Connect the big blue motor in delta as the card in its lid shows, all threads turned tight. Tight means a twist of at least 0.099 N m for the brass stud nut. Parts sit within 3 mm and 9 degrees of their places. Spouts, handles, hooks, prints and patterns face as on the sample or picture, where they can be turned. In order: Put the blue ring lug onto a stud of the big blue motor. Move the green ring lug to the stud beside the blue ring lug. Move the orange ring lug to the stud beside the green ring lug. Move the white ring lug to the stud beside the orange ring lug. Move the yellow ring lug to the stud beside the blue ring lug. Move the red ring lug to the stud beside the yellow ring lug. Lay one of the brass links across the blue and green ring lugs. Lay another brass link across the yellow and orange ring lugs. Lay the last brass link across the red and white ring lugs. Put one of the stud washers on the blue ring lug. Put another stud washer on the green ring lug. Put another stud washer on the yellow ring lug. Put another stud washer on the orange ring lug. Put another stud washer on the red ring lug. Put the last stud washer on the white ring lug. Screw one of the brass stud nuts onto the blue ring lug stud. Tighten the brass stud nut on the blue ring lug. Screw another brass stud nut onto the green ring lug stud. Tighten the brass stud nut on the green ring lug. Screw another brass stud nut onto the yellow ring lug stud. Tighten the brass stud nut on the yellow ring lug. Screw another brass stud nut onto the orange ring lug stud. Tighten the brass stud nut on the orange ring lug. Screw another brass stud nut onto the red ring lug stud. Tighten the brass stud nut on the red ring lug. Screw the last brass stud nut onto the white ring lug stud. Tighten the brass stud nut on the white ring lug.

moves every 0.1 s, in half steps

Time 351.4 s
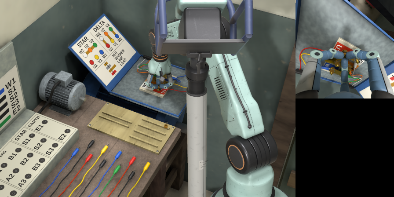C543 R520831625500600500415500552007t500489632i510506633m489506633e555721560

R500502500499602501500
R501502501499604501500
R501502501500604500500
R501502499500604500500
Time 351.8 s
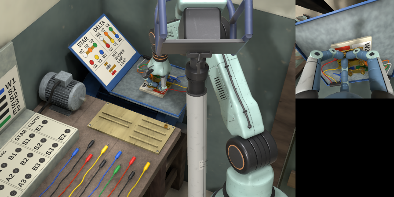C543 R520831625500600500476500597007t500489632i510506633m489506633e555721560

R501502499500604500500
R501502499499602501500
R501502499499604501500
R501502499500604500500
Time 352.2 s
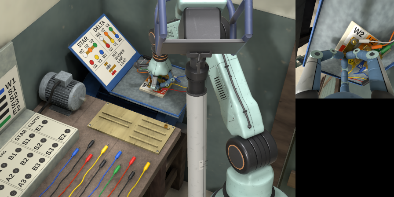C543 R520831625500600500552500586007t500489632i510506633m489506633e555721560

R501502499500604500500
R501502499499604501500
R501502499499604501500
R501502499500604500500
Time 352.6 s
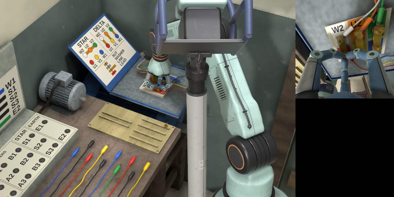C543 R520831625500600500597500523007t500489632i510506633m490506633e555721561

R501502499500604500500
R501502499500604500500i493495494m509496494
R501502499500600500500
R501502499500584500500
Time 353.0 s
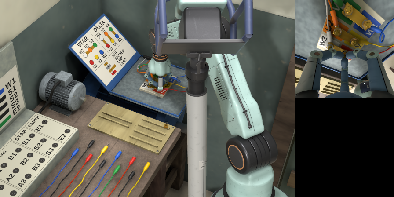C543 R520831625500600500585500448007t500488632i510506633m490506633e555721560

R501502499499564501500
R500502500499536501500
hold
hold
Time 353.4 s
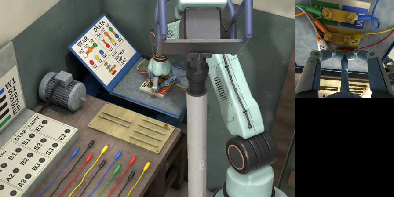C543 R520831625499600500565500424007t500488632i510506633m490506633e555721560

R501502499501496499500t500504498i494496496m507497496
R501502499501488499500t500501500i498499499m502499499
R500502500500468500500t500499500i501501500m499501500
R500502500499446499500t500497500i503502500m497502500
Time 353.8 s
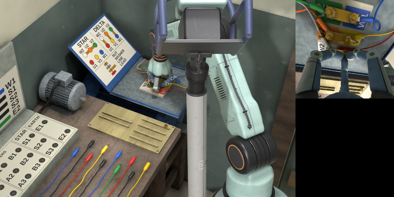C543 R520831625500600500573500432008t500488633i510506633m489506633e555721560

R500502500500420500500t500496500i504502500
R499500499500404500500
R500498500501398499500
R500500500501398499500
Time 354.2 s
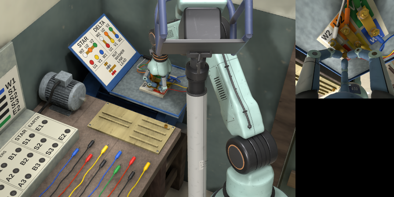C543 R520831625500600500600500493015t500484633i513508633m487507633e555721560

R500500500500396500500
R500500500500396500500
R500500500500396500500
R500500500500398500500
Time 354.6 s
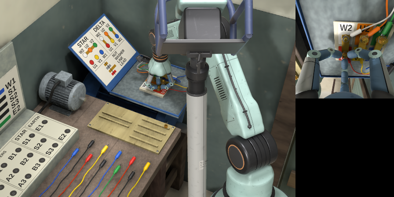C543 R520831625500600500575500566015t500484633i514508633m487508633e555721560

R500500500501396499500
R500500500501398499500
R500500500500398500500
R500500500500396500500
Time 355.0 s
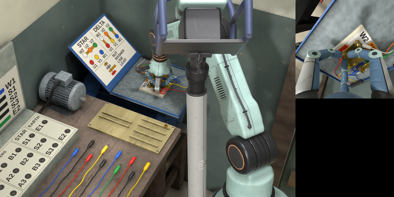C543 R520831625500600500506500600015t500484633i514508633m487508633e555721560

R500500500500396500500
R500500500501396499500
R500500500501398499500
R500500500501396499500
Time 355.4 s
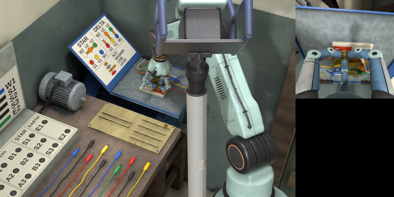C543 R520831625500600500433500574015t500484633i514508633m487508633e555721560

R500500500500398500500
R500500500499398499500
R500500500501398499500
R500500500501398499500
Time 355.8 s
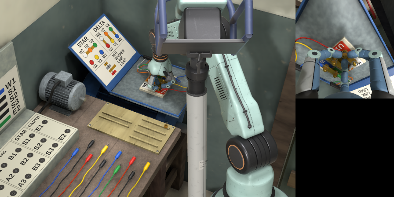C543 R520831625500600500400500506015t500484633i514508633m487508633e555721560

R500500500501396499500
R500500500500396500500
R500500500500396500500
R500500500501400499500
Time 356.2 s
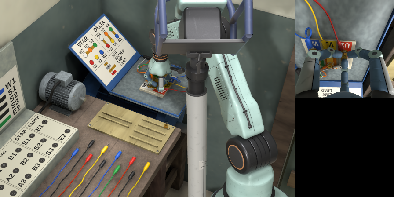C543 R520831625500600500426500433015t500484633i514508633m487508633e555721560

R500500500501414499500
R500500500500434500500
R500500500500464500500
hold
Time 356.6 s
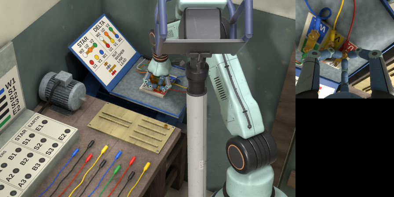C543 R520831625500600500467500406015t500484633i514508633m487508633e555721560

hold
Rt500505500i496497500m505498500
R500500500500502500500
R500500500500506500500t500505500i496497500m505497500
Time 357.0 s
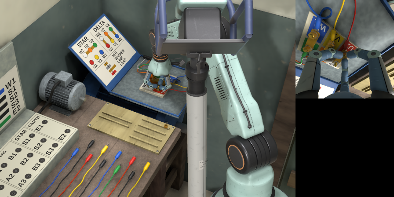C543 R520831625500600500467500406010t500487633i511506633m489507633e555721560

R500500500500512500500t500499500i495498500m500500499
R500502500500532500500t500501498i498499498m503498497
R500502500500554500500t500504497i495498496m506496495
R500502500499578501500m506496496
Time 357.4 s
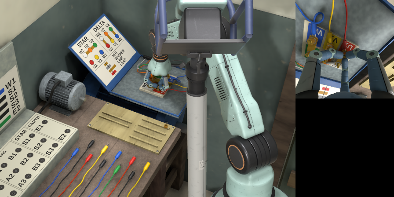C543 R520831625500600500445500416008t500487632i510505633m489507633e555721560

R500500500499594501500
R500500500500600500500i495497496m507496496
R500502500500604500500t500504498i495496496m507495495
R500502500499604501500t500505497i494496495m508495494
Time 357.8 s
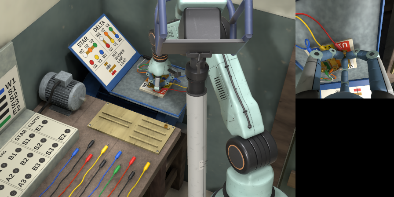C543 R520831625500600500403500476008t500488632i510506632m489506633e555721560

R500502500499602501500
R500502500499604501500
R500502500499604501500
R501502501500604500500
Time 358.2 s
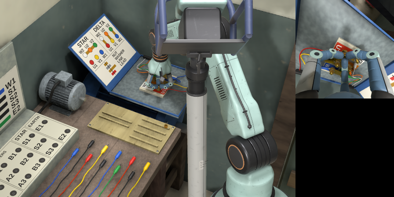C543 R520831625500600500415500552008t500488632i510506632m489506633e555721560

R501502501500602500500
R500500500499604501500
R501500499499602501500
R501500499500602500500
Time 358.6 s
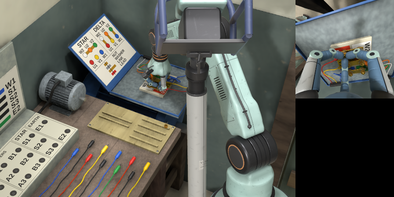C543 R520831625500600500476500597007t500489632i510506632m490506633e555721560

R501500499500604500500i493495494m508495494
R500500500499604501500
R500500500499602501500
R501500499500602500500
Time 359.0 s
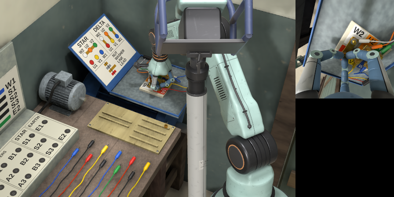C543 R520831625500600499552500585007t500489632i510506632m490506633e555721561

R501500499500604500500
R501500499500604500500
R501500499500602500500
R501500499501602501500
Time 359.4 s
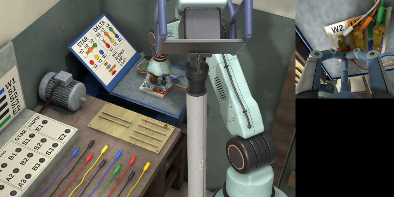C543 R520831625500600500597500523007t500488632i510506632m490506633e555721560

R501500499501602501500
R500500500499604501500
R500500500499602501500
R500500500500586500500
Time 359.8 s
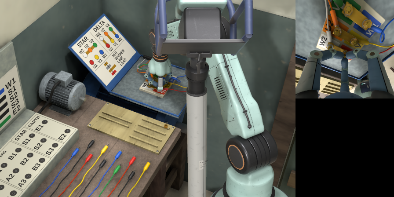C543 R520831625500600500585500447007t500488632i510506632m490506633e555721560

R500500500500564500500
R500500500500536500500
Rt500504498i494495495m507497496
Rt500503499i495496496m506498497
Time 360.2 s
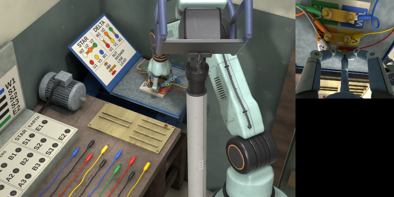C543 R520831625500600500565500424007t500488632i510506632m490506633e555721560

hold
Rt500502499i496497497m504498497
R500500500500496500500t500501499i499499499m502499499
R500500500500488500500t500499500i501501500m499501500
R500500500500468500500t500496500i503502500m497502500
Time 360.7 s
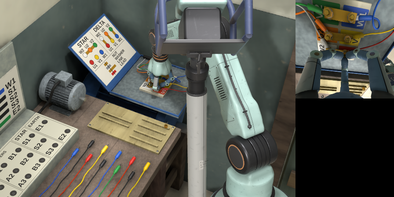C543 R520831625500600500568500427008t500488632i510506632m490506633e555721560

R500500500500446500500i503502500
R500500500500424500500m497502500
R500500500501406499500
R500500500501398499500
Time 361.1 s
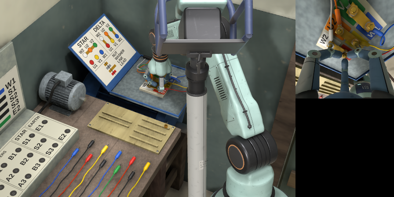C543 R520831625500600500596500473015t500484633i513508632m487508633e555721560

R500500500500396500500
R500500500500396500500
R500500500501396499500
R500500500501396499500
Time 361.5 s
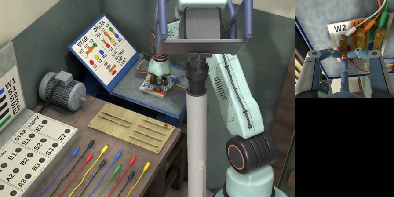C543 R520831625500600500587500550016t500484633i513508632m486508633e555721560

R500500500500396500500
R500500500500398500500
R500500500501396499500
R500500500501398499500
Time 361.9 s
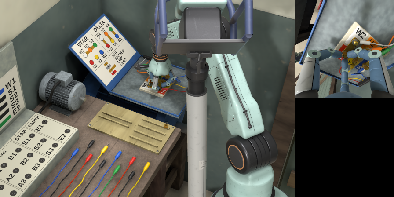C543 R520831625500600500526500597016t500484633i513508632m486508633e555721560

R500500500499396499500
R500502500499398499500
R500502500501396499500
R500500500501396499500
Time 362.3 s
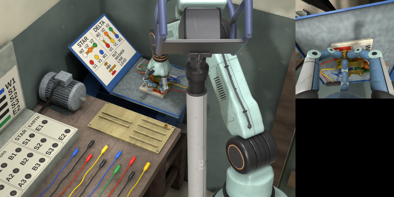C543 R520832625500600500449500586015t500484633i513508632m486508633e555721560

R500498500500398500500
R500500500500398500500
R500500500500396500500
R500500500501396499500
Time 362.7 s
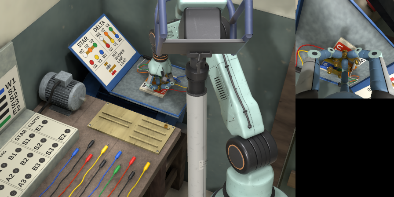C543 R520831625500600500403500525015t500484633i513508632m486508633e555721560

R500500500501396499500
R500500500500396500500
R500500500500398500500
R500500500501396499500
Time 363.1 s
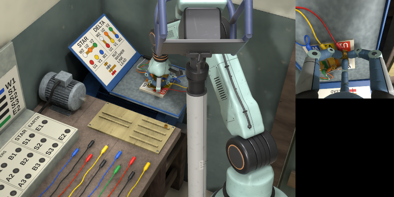C543 R520831625500600500414500449015t500484633i513508632m486508633e555721560

R500500500501400499500
R500500500501416499500
R500500500500434500500
R500500500500464500500
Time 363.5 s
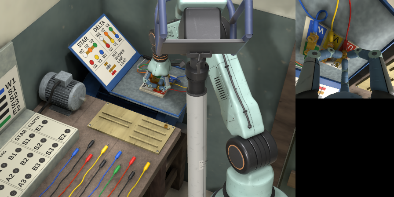C543 R520831625500600500462500407015t500484633i513508632m486508633e555721560

hold
hold
Rt500505500i496498500m504497500
R500500500500502500500
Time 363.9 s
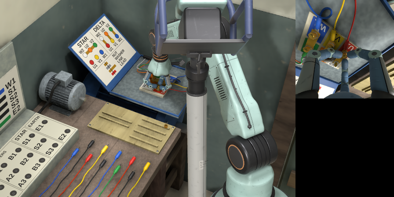C543 R520831625500600500467500406014t500485633i513507633m487508633e555721560

R500500500500506500500t500505500i496498500m505497500
R500500500500512500500t500499500i496497500m502499500
R500500500500530500500t500501499i499499499m502499498
R500502500500552500500t500504497i495497496m505497495
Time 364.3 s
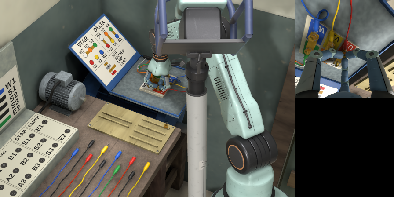C543 R520831625500600500456500410008t500488633i510505633m489506634e555721560

R500502500499574501500m506496495
R500502500499592501500i494497496m507496496
R500502500500598500500t500505497i494496495m508496495
R500502500500600500500t500506497i493496495
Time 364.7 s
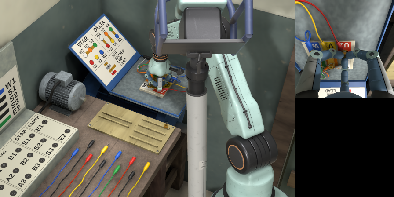C543 R520831625500600500410500455007t500488632i510506633m489506633e555721560

R500502500499600501500t500506496i492495494m509495494
R500502500499600501500t500507496m510495494
R500502500499600501500i491494493m511494493
R500502500499600501500t500507495i490493492m511494492
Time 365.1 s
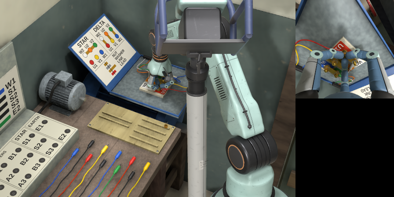C543 R520831625500600500405500530007t500489633i510506633m489506633e555721560

R500502500499600501500
R501502501500602500500t500509494i489493491m513493491
R501502501500598500500
R500502500499598501500i488492490m514493490
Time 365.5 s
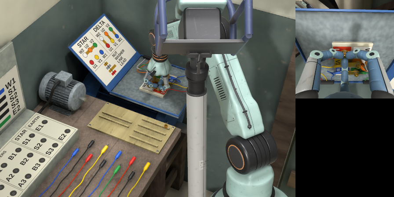C543 R520831625500600501452500588007t500489632i510506633m489506633e555721560

R501502499499600501500t500510493i487491489m515492489
R501502499499600501500
R501502499499600501500t500511492i485490487m516492487
R501502499500600500500
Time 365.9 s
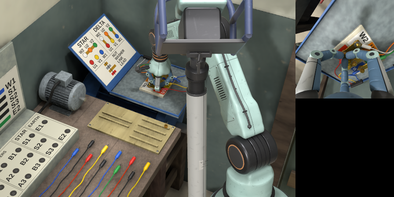C543 R520831625500600500526500597007t500489633i510506633m490506633e555721560

R501502499500600500500t500512491i484490486m517491486
R501502499499600501500
R501502499499600501500t500513490i483489484m518490485
R501502499500598500500
